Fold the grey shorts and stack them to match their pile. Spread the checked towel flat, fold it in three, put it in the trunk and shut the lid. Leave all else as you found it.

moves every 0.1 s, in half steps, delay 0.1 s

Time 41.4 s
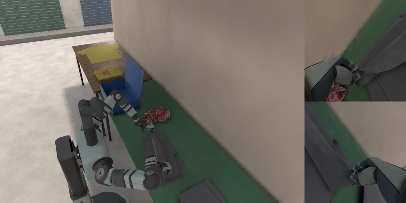C537 R534808454514599507589484543000t515540602i519550606m503546604r490542602e503725383 L508817557514599507411516457000t514463602i517451605m503452604r490457602e438716548

R548460525498500504500e502490519 L521476512498500504500
R547462523498500504500e503494521 L522478513498500504500
R547464523498500504500e503492526 L523480511498500504500
R548462525498500504500e503490530 L523480511498500504500
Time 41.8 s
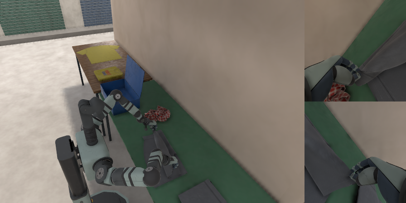C537 R544800459511599505589487544000t515540602i519550606m503546604r490542602e503723387 L513813559511599505411513457000t514463602i517451605m503452604r490457602e438715546

R548462525498500504500 L522480513498500504500
R548464525498502504500 L522480513497500505500
R548464525498502504500 L522482513
R548464525498500504500 L522482513498500504500
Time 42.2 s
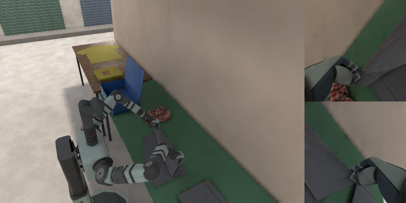C537 R555792465508600504590491543000t515540602i519550606m503546604r490542602e503720394 L519809562508600504410509457000t514463602i517451605m503452604r490457602e439716545

R549464524498500504500 L522482513498500504500
R549466524498500504500 L523482511497500505500
R549466526498500504500 L525482512
R549468526498500504500 L525484512498500504500
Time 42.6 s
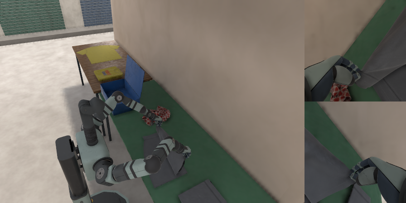C537 R566785470505600502590495544000t515540602i519550606m503546604r490542602e504719404 L524805564504600502410505457000t514463602i517451605m503452604r490457602e442717544

R548468525498500504500 L522484513498500504500
R547470523498500504500 L521486512498500504500
R541472520498500504500 L519488511498500504500
R532476516 L516490508498500504500
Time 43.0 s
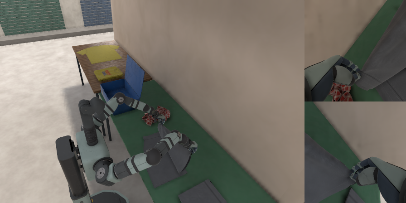C537 R576779475501600501590498544000t515540602i519550606m503546604r490542602e504721417 L529803567502600501410502457000t514463602i517451605m503452604r490457602e445720542

R523482511499502502500 L511490505
R511490505 L504494502
hold
hold
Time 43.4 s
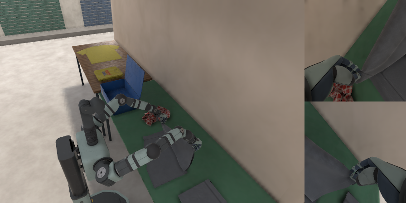C537 R581777478500600500590500544000t515540602i519550606m503546604r490542602e504723424 L532801568500600500410500457000t514463602i517451605m503452604r490457602e446721542

hold
hold
hold
R495500496
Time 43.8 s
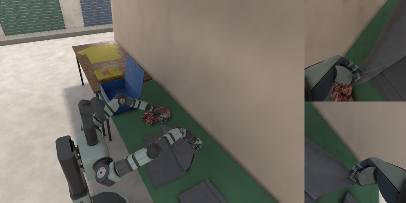C537 R581776478500600500590500544000t515540602i519550606m503546604r490542602e504723424 L532801568500600500410500457000t514463602i517451605m503452604r490457602e446721542

hold
hold
hold
hold
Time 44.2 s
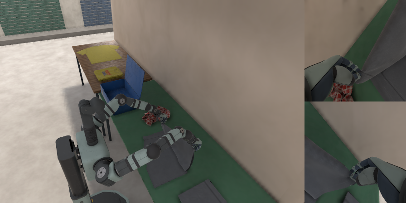C537 R581777477500600500590500544000t515540602i519550606m503546604r490542602e504722423 L532801568500600500410500457000t514463602i517451605m503452604r490457602e446721542

R503484499 L502492501
R506472501 L505486503
R506464501 L506482505
R503464499 L505484504
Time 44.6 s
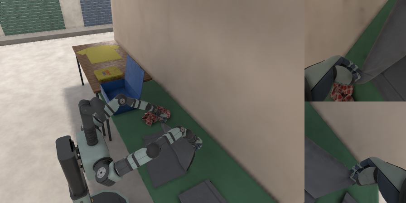C537 R582774478500600500590500544000t515540602i519550606m503546604r490542602e503722425 L533800569501600500410501457000t514463602i517451605m503452604r490457602e446721542

R495474497 L501488503
R488490492 L495494497
R473506482 L486500493
R461516474 L478506489
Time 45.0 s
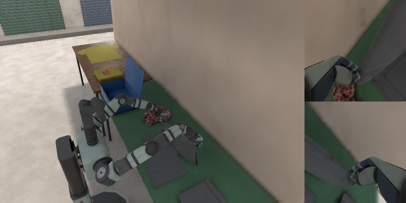C537 R581769477500600500590500544000t515540602i519550606m503546604r490542602e502720424 L533798569501600500410500457000t514463602i517451605m503452604r490457602e446720541

R455520474e507490439 L475510488
R458522477501500498500e508498448 L475510488
R465524481e506502456 L478512491501500498500
R466526483501498498500 L479516492
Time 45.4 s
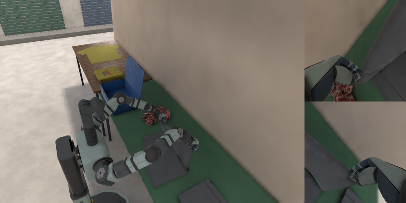C537 R573774472501600500590499543000t515540602i519550606m503546604r490542602e503718411 L529800567501600500410501457000t514463602i517451605m503452604r490457602e444718542

R465528485502498496500 L479518492502500496500
R466530483 L478516489e495504511
R468528484501500498500 L478514489502500496500e495504511
R468528484501500498500 L480514490e496504507
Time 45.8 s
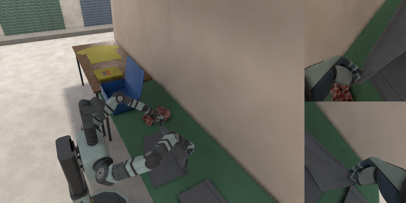C537 R566780469503600501590497544000t515540602i519550606m503546604r490542602e503718402 L525804565503600501410503457000t514463602i517451605m503452604r490457602e441717544

R468528484502500496500 L482516491502500496500
R466530483502500496500 L482516491
R466528483502500496500 L480514490502500496500
R468528484 L480514490
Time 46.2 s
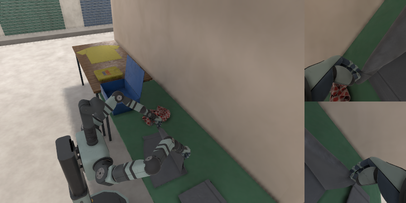C537 R560787466505600502590494544000t515540602i519550606m503546604r490542602e503720396 L521808563505600502410505457000t514463602i517451605m503452604r490457602e440717545

R471526486502500496500 L482512491502500496500
R473524487 L486512493
R477518489501500498500 L489508495501498498500
R484512492 L491506496501500498500
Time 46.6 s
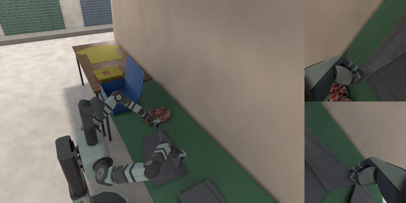C537 R555792464507600503589492544000t515540602i519550606m503546604r490542602e503721392 L519810562507600503410508457000t514463602i517451605m503452604r490457602e440717546

R489506495 L493502496501500498500
hold
hold
hold
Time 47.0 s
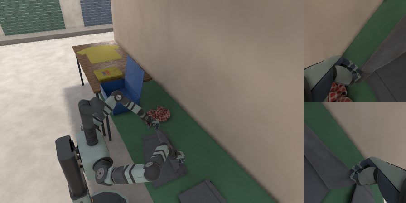C537 R553794463508600504589492544000t515540602i519550606m503546604r490542602e503722391 L518811561508600504410509456000t514463602i517451605m503452604r490457602e439717546

hold
hold
R499498502
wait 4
R496500498
R491506496501500498500 L495502497
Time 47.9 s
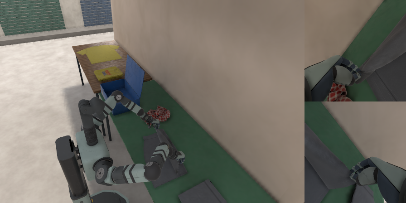C537 R553794463508600503589492544000t515540602i519550606m503546604r490542602e503722391 L518811561508600504410509456000t514463602i517451605m503452604r490457602e440717546

R482512491 L491506496501500498500
R473520487501500498500 L485510495
R468526484502500496500 L481514493501500498500
R464534482502500496500 L480516490502500496500
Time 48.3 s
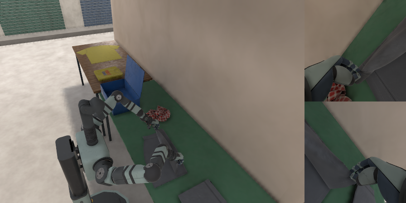C537 R550797461508600504589491544000t515540602i519550606m503546604r490542602e503722389 L516813561508600504410509457000t514463602i517451605m503452604r490457602e439717547

R460536481502500496500e506524483 L480516490502500496500
R457538479 L478518489502500496500
R457538479502500496500 L478518489502500496500
R457538479 L478518491502500496500
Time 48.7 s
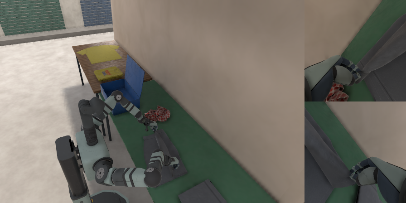C537 R542805458511599505589488544000t515540602i519550606m503546604r490542602e504726385 L513817559511599505411512457000t514463602i517451605m503452604r490457602e439718548

R459536480502500496500 L478516491
R459538480 L478516491501500498500
R458536482501500498500 L478516489502500496500
R456538481501500498500 L478518489
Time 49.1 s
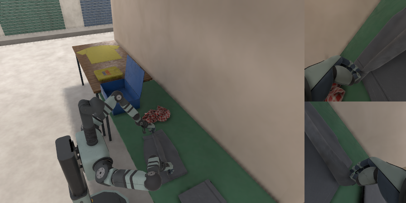C537 R534813453513599506589485543000t515540602i519550606m503546604r490542602e504730383 L508821557513599506411514457000t514463602i517451605m503452604r490457602e439719549

R459536480 L478518491501500498500
R460534481501500498500 L479516492501500498500
R466528483 L481514493501500498500
R469524485501500498500 L485510495501500498500
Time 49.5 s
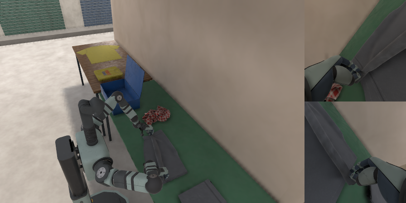C537 R526821450515599507589484543000t515540602i519550606m503546604r490542602e506735381 L504825555514599507411516457000t514463602i517451605m503452604r490457602e439721550

R477518489 L489506495501500498500
L493504496
R495502497
hold
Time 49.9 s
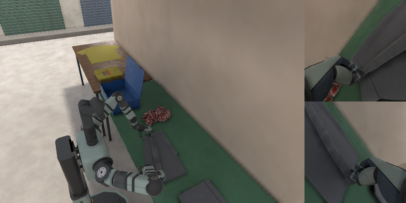C537 R521825447515599508589483543000t515540602i519550606m503546604r490542602e506738381 L502827554515598508411517457000t514463602i517451605m503452604r490457602e440722550

hold
R496502498499500502500 L496500500499500502500
R496506498496500503500 L496502500497500505500
R495510497495500506500 L494506499496500507500
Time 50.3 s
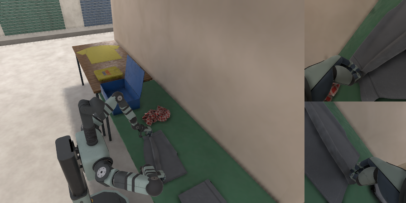C537 R521826447514599507589484543000t515540602i519550606m503546604r490542602e507738381 L502827554514599507411515457000t514463602i517451605m503452604r490457602e440722550

R493512496496500509500 L494508499496500509500
R491512496495500511500 L490508497495500511500
R491510496494500513500i497481492e502500505 L491504496495500511500
R490504497496500509500t500514493i497485494m500496498r500502500e501500503 L491502496496498509500t501484493i500514495m500506498r500499500
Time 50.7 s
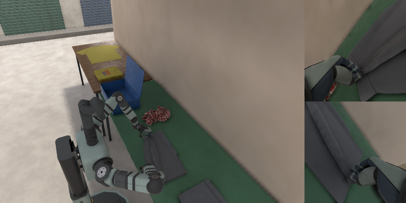C537 R519829446506600503590493544000t515540602i519550606m503546604r490542602e507738383 L500829553506600503410507457000t514463602i517451605m503452604r490457602e440722550

R491500496497500505500t498501499i498492497m500499500r500505500 L493500496497498505500t500497499i500505498m500501500r500495500
R491498496t498489502i499500499m500504501r500506500 L493498496498500504500t499508502i500499500m500497501r500493500
R491498496499500502500t498490502i500498499m500503501r500505500 L490498497t498507502i499499500m500499501r500495500
R491498496499500502500t498487502i499502499m500506501r500506500 L490498497499500502500t498511501i499496500m500496500r500494500
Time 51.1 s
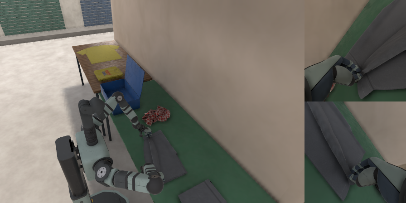C537 R518829445503600502590496544004t514532603i518550605m503549605r490548602e507737383 L499829552503600502410504456006t513469604i518451605m503450606r490451602e440721549

R490498497499500502500t499494502i500501500m500502501r500503500 L491498496499500502500t499505501i500498500m500499500r500498500
R492498498498500504500t499494500i500505500m500505500r500506500 L493498496498500504500t500505500i500496500m500496500r500496500
R492498498t500499500i500502500m500501500r500502500 L493500496t501500500i500499500m500499500r500499500
R494498499499500502500t500497500i500505500m500504500r500505500 L493500496499500502500t500503500i500496500m500496500r500495500
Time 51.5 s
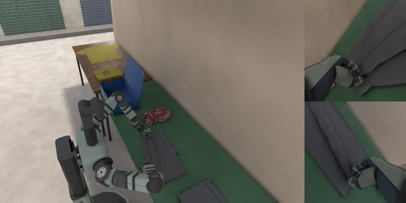C537 R517829445501600501590499544015t512525605i518552605m503553605r490553602e507737383 L498829552501600501410501456015t512475605i518448605m503447606r490447602e440720549

R493498496t500499500i500501500m500501500r500501500 L493498496t500500499i500499500m500499500r500499500
R495498497499500502500t500496500i500504500m500504500r500504500 L495498497499500502500t500504500i500496500m500496500r500496500
Rt500495500i500505500m500505500r500505500 Lt500505500i500495500m500495500r500495500
hold
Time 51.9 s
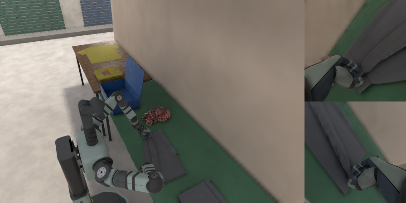C537 R516829444500600500590500544023t512522605i518557605m503557605r490557602e507736383 L497829551500600500410500456022t513478604i518443605m503443605r490443602e439720549

hold
hold
hold
R493500496t500499500m500501500r500501500 L495498497t500501500i500499500m500499500r500499500
R488500497 L489498495
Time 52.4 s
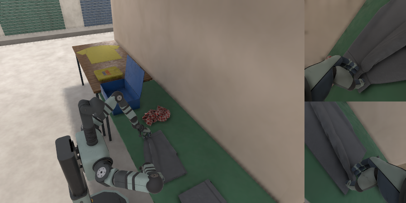C537 R516829444500600500590500544028t512519605i518560605m503559605r490560602e507736383 L497829551500600500410500456027t512481605i518441605m503440606r490440602e439720549

R483500494t500496500i500503500m500504500r500503500 L484498492t500504500i500496500m500497500r500497500
R479500492t500499500i500501500m500501500r500501500 L480500490t500501500i500499500m500499500r500499500
R476500490t500496500i500504500m500504500r500504500 L478500489t500504500i500496500m500496500r500496500
R476500490t500499500i500501500m500501500r500501500e503504504 L478500487t500501500i500499500m500499500r500499500
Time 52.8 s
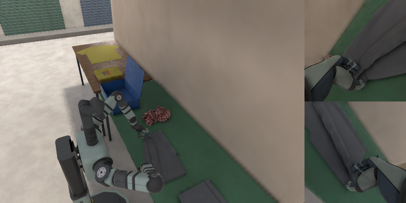C537 R512829443500600500590500544032t512517605i518561605m503562605r490562602e507736383 L494829549500600500410500456032t512483605i518438605m503438606r490438602e439719549

R477500493t500496500i500504500m500504500r500504500e504522493 L478500487t500504500i500496500m500496500r500496500
R480502495t501499500i500501500m500501500r500501500e505542485 L479500488t500501500i500499500m500499500r500499500
R487500494t501496500i500504500m500503500r500504500e503532486 L478500489t500504500i500496500m500496500r500496500
Rt500494500i500505500m500505500r500505500 L478500489t501506500i500495500m500495500r500495500
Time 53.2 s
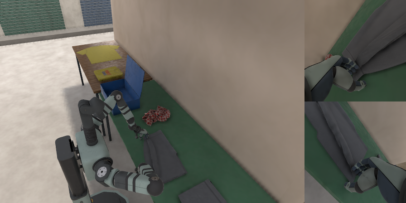C537 R508829441500600500590500544038t513514605i518565605m503565606r490565602e508742381 L489829547500600500410500456038t512486605i518435605m503435606r490435602e438718549

L486500493
R497500501
hold
hold
hold
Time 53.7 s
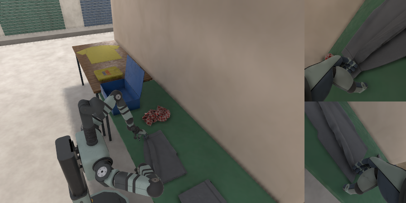C537 R508830441500600500590500544048t512509605i518569605m503570606r490570602e507742381 L487829546500600500410500456048t513491605i518431605m503430606r489430602e438718549

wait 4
R502488505499500502500t500501500i500499500m500499500r500499500 L503488499499500502500t500499500i500501500m500501500r500501500
R507476512498500504500 L506476496498500504500
R513464520497500505500 L512464493496500505500
R515462525496500507500 L519462489495500506500
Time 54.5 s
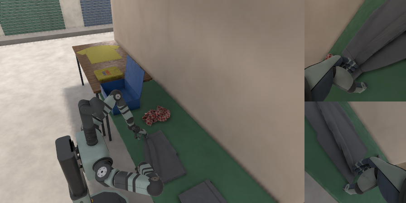C537 R509827442499600499590502544047t512509605i518569605m503569606r490569602e507739382 L488827546498600500410498456047t513491604i518431605m503431606r490431602e437716548

R519470534494500508500 L526470484496500509500
R522482542496502509500 L530482479496500509500
R524490552496502509500 L538490472496500509500
R526494561496500507500 L543494467496500509500
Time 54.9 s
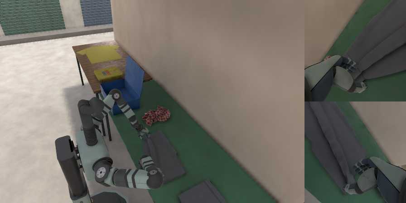C537 R514821450492600496590509543046t512510605i518568605m503569606r490569602e508732391 L494821541492600496410491456046t513490605i518431605m503431606r490431602e439712542

R524496565496500507500 L545496462496500507500
R521496566496500507500 L546496460496500507500
R519496562496500509500 L543496461496500509500
R514500558496500507500e506508552 L542498465496500507500
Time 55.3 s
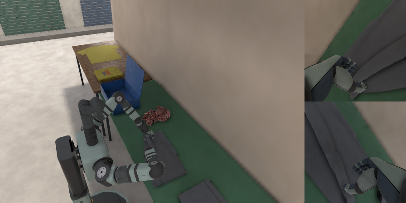C537 R518821462487599493589515543046t512510605i518568605m503569606r490569602e509730401 L503821534486599493411485457046t513490605i518431605m503431606r490431602e444713536

R506508547497500505500 L533508469497500505500
R500518536498500504500 L525518472498500504500
R498530523 L515532478
R495542511 L506542487
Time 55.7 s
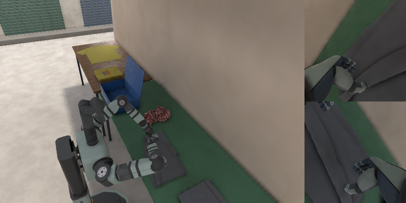C537 R520823474482598491588521543046t512510605i518568605m503569606r490569602e510734413 L511823527481598491412479457046t513490605i518431605m503431606r490431602e452719530

R496540503500500500500 L502540496
R497530501 L500530500
R498516499 L496516498
hold
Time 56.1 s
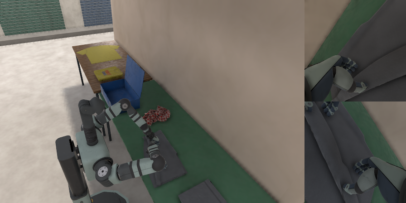C537 R520831474481598490588521543046t512510605i518568605m503569606r490569602e511738415 L512831526481598491412479457046t513490605i518431605m503431606r490431602e455724530

hold
Ri500501500
Lm501500500
hold
R495498497 L496498500m501500499
R491498496m501500500 L490498497e497504510
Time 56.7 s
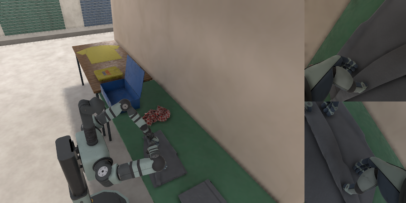C537 R520831474481598490588521543046t512510605i518569605m503569605r490569602e511738415 L511831526481598491412479457046t513490605i518431605m504431605r490431602e455724530

R485498495 L485498495e496500509
R477498493 L478498491
R471498490 L473496491m499500501
R471498490 L469496490
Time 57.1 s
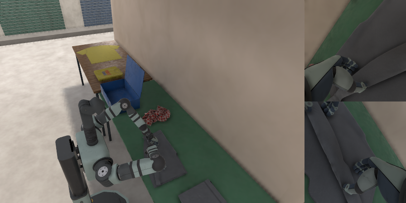C537 R517831473481598491588521543047t512510605i518569605m504569605r490569602e511737415 L509831525481598491412479457046t513490605i518431605m504431605r490431602e454723531

R471498490 L469498490
R471498490 L470500492
R470498492e502506501 L472500493
R470500492e502504501 L472498493
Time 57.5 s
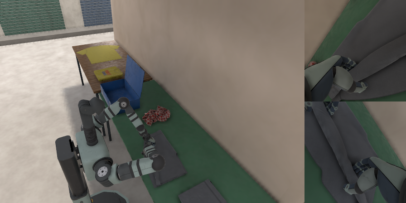C537 R511831471482598490588521543047t512510605i518569605m504569605r490569602e511737415 L502831523482598491412480457047t513490605i518431605m503431606r490431602e452720531

R470500492e500500504 L470498492
R470498494 L469498491
R473498496 L472498493
R479498497 L479498497
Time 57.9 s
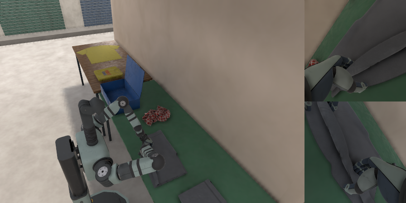C537 R505831470481598491588521543047t512510605i518569605m504569605r490569602e510736417 L496831521482598491412479457046t513490605i518431605m503431606r490431602e450718532

R486500497 L487500498
hold
hold
Rm499500500
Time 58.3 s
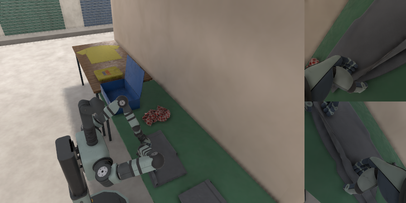C537 R503831469481598490588521543047t512510605i518569605m503569605r490569602e510736418 L494831521481598491412479457046t513490605i518431605m503431606r490431602e450718532

R498498499
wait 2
R490500497 L493498496
R483500494 L486498491499500502500
R476498490499500502500 L480498486
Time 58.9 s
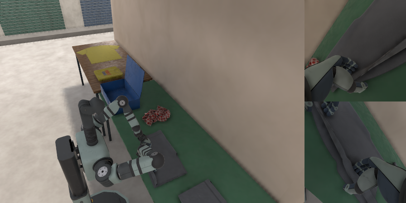C537 R502831469481598490588521543047t512510605i518569605m503569605r490569602e510736418 L494831520481598491412479457046t513490605i518431605m503431606r490431602e450718532

R471498490498500504500i500499500 L477498484
R468498489498500504500 L472498484
R469498487498500504500 L469498485
R470496488498500504500m501500500 L471498486499500502500
